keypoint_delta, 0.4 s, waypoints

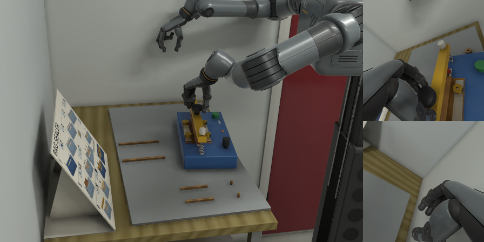R -28 557 1830, 0 100 0, -100 0 -3, 34, tips 16 22 124, 26 72 125, 6 72 125, -13 40 67. L 79 672 1507, 1 100 -1, 71 -2 -70, 45, tips 17 -16 124, 26 -77 125, 6 -78 125, -13 -40 67. Base. Camera 840, 1 44 90, 100 -3 0

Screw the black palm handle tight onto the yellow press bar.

R500501501504499501495499500t500500500i500501500m500501500r500500500 L499500502522501554476499449t500500500i500500500m500500500r500500500 B500500500
